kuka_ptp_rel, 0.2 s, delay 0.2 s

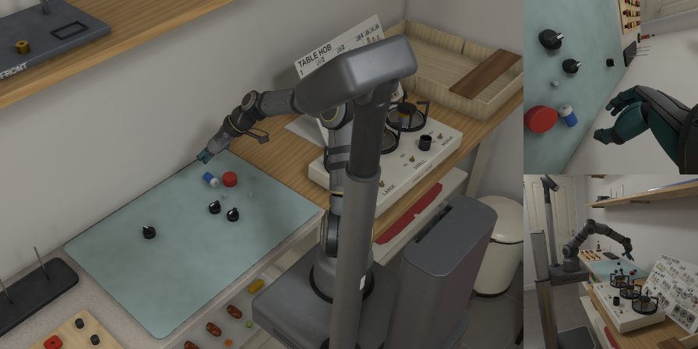R joints 54 40 45 93 21 38 -134, 574 -71 130, 55 -13 -83, 9 99 -10, 38, tips 13 14 105, 18 65 105, 3 64 105. Torso joints 584. Base. Camera -404 714 1159, 53 -53 -66, -72 -69 -3

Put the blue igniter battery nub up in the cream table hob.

PTP_REL {A1 -2.15, A2 5.59, A3 -1.58, A4 -3.49, A5 -1.44, A6 -1.62, A7 -1.32}
GRIP(37.3)
